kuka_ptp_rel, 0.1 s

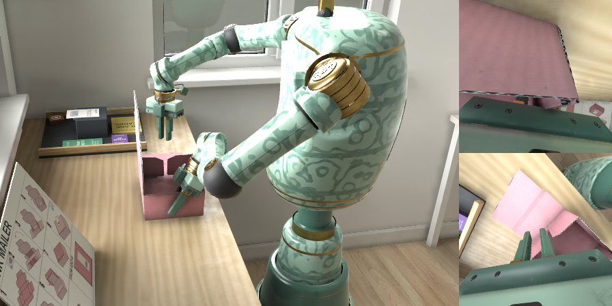R joints 69 52 -83 98 103 -90 9, 452 -269 117, 1 8 -100, -89 45 3, 18. L joints 52 8 -95 91 57 -121 144, 408 28 32, 52 26 -81, -27 95 13, 21. Torso joints 431. Base. Camera 299 1285 839, -3 -89 -45, -100 2 4

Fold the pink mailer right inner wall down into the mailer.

R: PTP_REL {A1 -0.28, A2 0.49, A3 0.07, A4 -1.07, A5 -0.47, A6 0.77, A7 2.33}
R: GRIP(14.0)
L: GRIP(19.7)
